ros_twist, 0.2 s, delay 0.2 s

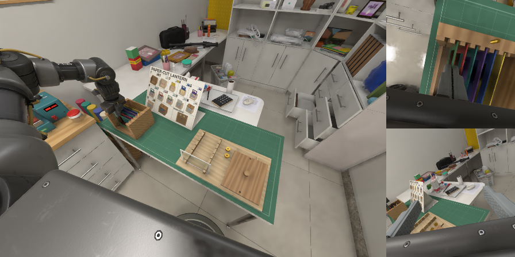R 413 -438 383, 83 56 -7, 54 -83 -15, 110. L 508 610 131, 7 30 -95, 98 -19 1, 1. Base. Head 18 49. Camera 123 24 644, 62 20 -76, 31 -95 0

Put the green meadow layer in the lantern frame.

right_twist: {linear: {x: 0.000, y: 0.000, z: 0.000}, angular: {x: 0.00, y: 0.00, z: 0.00}}
right_gripper: {position: 0.110}
left_twist: {linear: {x: 0.000, y: 0.000, z: 0.000}, angular: {x: 0.00, y: 0.00, z: 0.00}}
left_gripper: {position: 0.008}
cmd_vel: {linear: {x: 0.000, y: 0.000}, angular: {z: 0.00}}
head: {pan: 0.00, tilt: 0.00}
